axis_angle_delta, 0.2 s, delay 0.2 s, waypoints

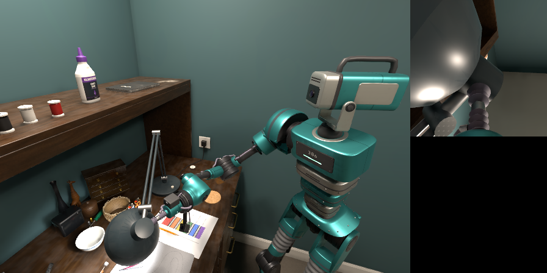R 631 -48 314, 92 38 5, -38 92 -3, 0. Camera 669 345 737, -41 -81 -42, -90 44 1

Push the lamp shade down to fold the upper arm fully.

position: -0.4 -1.6 -5.5; rotation: -0.93 0.36 -0.03 7.8
